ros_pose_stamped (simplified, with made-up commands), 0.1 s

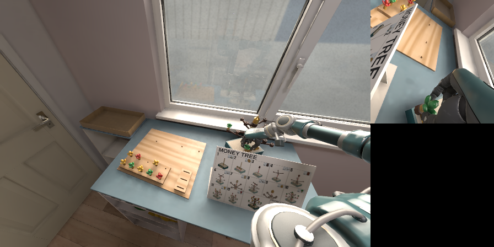R 331 -558 1082, 0 -2 -100, 88 48 -1, 11, tips 15 28 124, 15 64 125, 7 45 64, -10 43 57, -21 42 52. Base. Head -30 40. Camera 124 -50 1616, 66 -38 -64, -50 -87 0
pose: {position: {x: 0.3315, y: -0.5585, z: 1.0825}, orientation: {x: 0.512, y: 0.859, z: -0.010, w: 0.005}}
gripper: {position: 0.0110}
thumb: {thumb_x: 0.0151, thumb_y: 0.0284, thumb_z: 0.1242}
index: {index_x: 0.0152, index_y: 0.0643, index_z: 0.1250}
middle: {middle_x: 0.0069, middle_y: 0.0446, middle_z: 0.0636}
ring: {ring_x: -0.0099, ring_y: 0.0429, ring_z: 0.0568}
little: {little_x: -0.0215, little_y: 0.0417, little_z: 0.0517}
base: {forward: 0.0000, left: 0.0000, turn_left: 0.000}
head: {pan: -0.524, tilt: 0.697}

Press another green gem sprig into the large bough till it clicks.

pose: {position: {x: 0.3301, y: -0.5589, z: 1.0717}, orientation: {x: 0.512, y: 0.859, z: -0.010, w: 0.004}}
gripper: {position: 0.0000}
thumb: {thumb_x: 0.0171, thumb_y: 0.0494, thumb_z: 0.1172}
index: {index_x: 0.0182, index_y: 0.0443, index_z: 0.1180}
middle: {middle_x: 0.0069, middle_y: 0.0446, middle_z: 0.0638}
ring: {ring_x: -0.0099, ring_y: 0.0429, ring_z: 0.0558}
little: {little_x: -0.0211, little_y: 0.0417, little_z: 0.0519}
